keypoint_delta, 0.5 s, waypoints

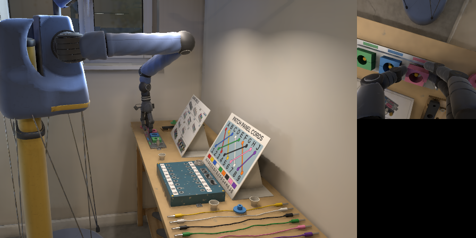R -179 649 2078, 9 99 -7, -43 10 90, 44, tips 0 -34 176, 15 27 176, -15 38 179. Base. Camera 1566, 1 27 96, 100 -2 0

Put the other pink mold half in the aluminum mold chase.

R500508501493501512506498485t500508498i500500500m500488497 B500500500
